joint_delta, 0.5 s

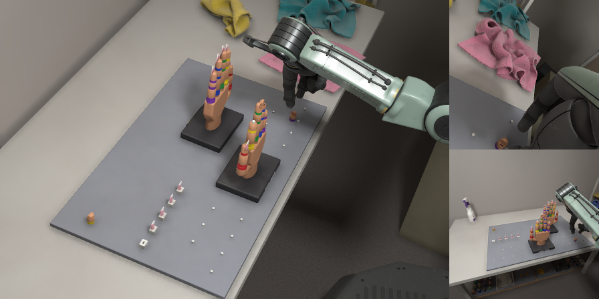R joints 14 5 99 -38 -110 92, 441 -216 91, -1 0 -100, -47 -88 0, 11, tips 20 35 149, 21 77 150, 8 52 90, -13 48 80. Torso joints 660. Base. Camera 523 1120 1154, 3 -73 -69, -98 -14 10

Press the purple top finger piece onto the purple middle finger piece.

R518511440518513580499t500500500i501499500m500500499r500500500 B500500500
